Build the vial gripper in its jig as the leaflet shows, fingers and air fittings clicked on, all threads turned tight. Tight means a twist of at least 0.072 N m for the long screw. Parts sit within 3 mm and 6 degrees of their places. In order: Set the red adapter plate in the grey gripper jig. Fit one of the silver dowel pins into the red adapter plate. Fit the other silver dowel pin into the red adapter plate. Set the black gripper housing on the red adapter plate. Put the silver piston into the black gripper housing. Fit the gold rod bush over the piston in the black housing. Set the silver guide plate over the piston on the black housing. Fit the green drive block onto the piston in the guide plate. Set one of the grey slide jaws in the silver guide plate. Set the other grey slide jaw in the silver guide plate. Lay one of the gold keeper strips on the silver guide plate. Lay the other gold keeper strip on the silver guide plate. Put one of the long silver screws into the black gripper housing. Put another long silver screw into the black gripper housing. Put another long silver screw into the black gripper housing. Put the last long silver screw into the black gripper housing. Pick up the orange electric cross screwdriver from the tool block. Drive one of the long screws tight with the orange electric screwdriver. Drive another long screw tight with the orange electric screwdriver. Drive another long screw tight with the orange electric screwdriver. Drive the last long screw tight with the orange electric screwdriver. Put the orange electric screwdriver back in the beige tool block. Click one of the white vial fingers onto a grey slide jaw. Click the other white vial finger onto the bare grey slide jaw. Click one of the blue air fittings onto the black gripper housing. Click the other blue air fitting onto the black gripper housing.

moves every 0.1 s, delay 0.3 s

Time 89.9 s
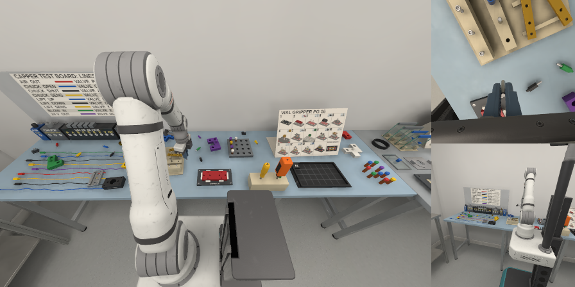C546 R463662378499600500528500596007e465533319 E410546

R552513474500523499500
R537525481499520499500
R520533489499515499500
R507526496500508499500
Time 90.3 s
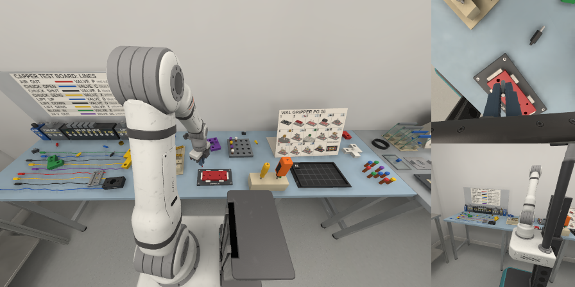C546 R486664367499600500555500583007e476530313 E410546

R502512500500503500500
hold
hold
hold
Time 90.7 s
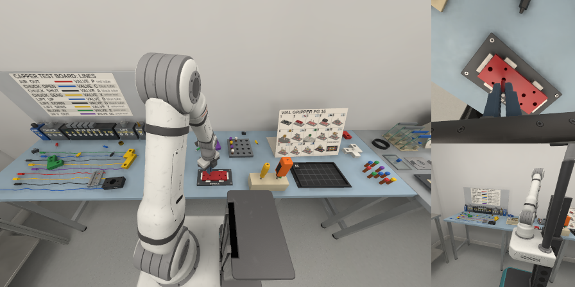C546 R494674362500600500570500572007e482533318 E410546

R500503500
R500506500501500500500
R500506501
R500504500
